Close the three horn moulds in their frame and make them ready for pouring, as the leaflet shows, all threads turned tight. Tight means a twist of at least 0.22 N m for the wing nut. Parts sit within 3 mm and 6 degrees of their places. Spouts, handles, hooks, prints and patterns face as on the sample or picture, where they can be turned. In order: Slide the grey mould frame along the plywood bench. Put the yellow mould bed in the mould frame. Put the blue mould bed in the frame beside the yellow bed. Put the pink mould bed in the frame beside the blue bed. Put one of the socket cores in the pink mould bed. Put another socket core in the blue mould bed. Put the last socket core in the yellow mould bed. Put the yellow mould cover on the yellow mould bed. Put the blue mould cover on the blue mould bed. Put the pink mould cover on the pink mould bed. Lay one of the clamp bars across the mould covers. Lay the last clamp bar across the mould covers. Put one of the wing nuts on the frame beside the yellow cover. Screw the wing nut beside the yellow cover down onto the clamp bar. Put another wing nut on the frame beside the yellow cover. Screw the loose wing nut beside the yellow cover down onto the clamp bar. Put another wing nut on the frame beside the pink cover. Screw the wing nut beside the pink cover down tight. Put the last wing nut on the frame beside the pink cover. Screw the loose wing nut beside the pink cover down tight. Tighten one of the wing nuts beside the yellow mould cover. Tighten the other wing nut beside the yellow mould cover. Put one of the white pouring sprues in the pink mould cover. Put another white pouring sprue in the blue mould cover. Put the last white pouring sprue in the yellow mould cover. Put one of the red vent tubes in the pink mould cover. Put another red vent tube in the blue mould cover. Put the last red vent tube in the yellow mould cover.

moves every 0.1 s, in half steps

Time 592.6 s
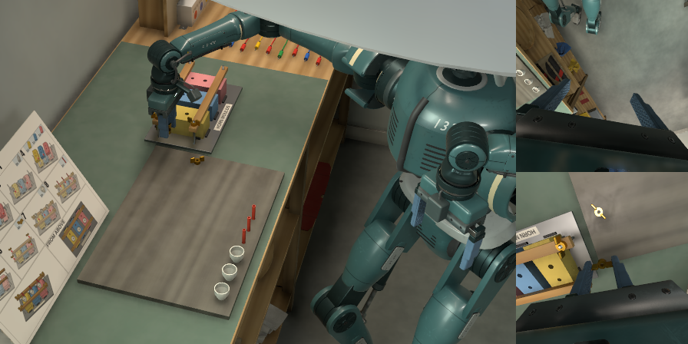C541 R457810646501600499466500406034e519752686 L588748492500600500557500418110e663699483

R512490616502524501500
R511488618502522501500
R511488618500522500500
R511490618500522500500
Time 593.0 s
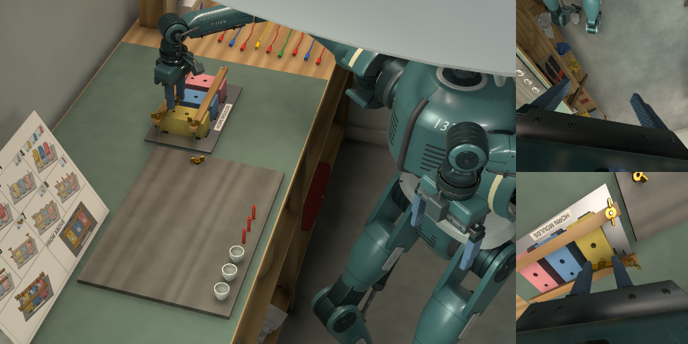C541 R460807672500600500450500413034e530749695 L588748492500600500557500418110e663699483

R512490616500520500500
R512488616500520500500
R511488618502520501500e526496517
R511490618502518501500e517504512
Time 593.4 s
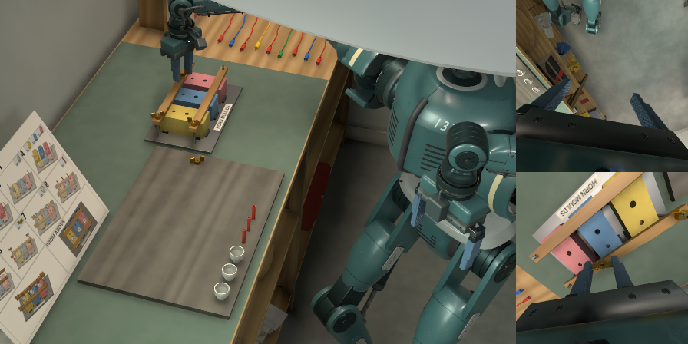C541 R463805698500600499438500422034e537746700 L588748492500600500557500418110e663699483

R512492616500516500500e509502505
R513494612501514498500
R510500588503510499500
R505508561502506501500
